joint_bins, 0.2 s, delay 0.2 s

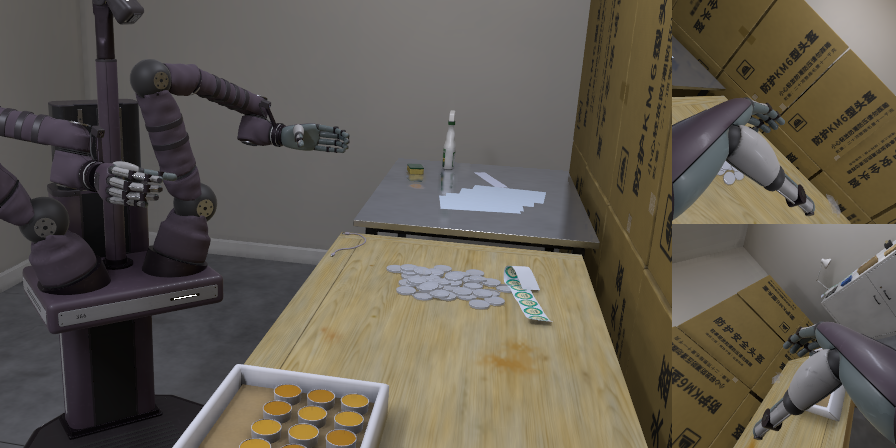R joints -81 -28 -41 139 43 -37 7, 497 -48 396, 55 83 -8, 83 -54 14, 114, tips 15 -24 137, 21 109 141, 4 109 141, -13 110 136, -28 111 118. L joints 96 -46 -9 138 95 71 -30, 243 481 399, 99 -6 -9, -7 -99 -10, 114, tips 15 24 137, 21 -109 141, 4 -109 141, -13 -110 136, -28 -111 118. Torso joints 394. Camera 1867 -539 727, -80 53 -28, 54 84 4

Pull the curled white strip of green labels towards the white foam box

128 128 128 128 128 128 128 255 128 128 128 128 128 128 128 128 128 128 128 128 128 128 128 128 128 128 128 128 128 128 228 167 92 125 130 110 121 128 111 126 127 119 126 127 125 126 128
